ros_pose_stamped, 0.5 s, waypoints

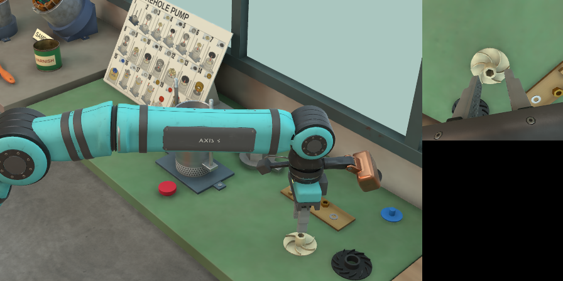R 853 -525 865, 0 0 -100, 55 83 0, 34. Camera 85 -1229 1779, 50 66 -57, 80 -60 0
pose: {position: {x: 0.8531, y: -0.5254, z: 0.8650}, orientation: {x: -0.289, y: -0.957, z: -0.001, w: 0.002}}
gripper: {position: 0.0342}

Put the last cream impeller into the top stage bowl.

pose: {position: {x: 0.8523, y: -0.5326, z: 0.8231}, orientation: {x: -0.284, y: -0.959, z: 0.002, w: -0.001}}
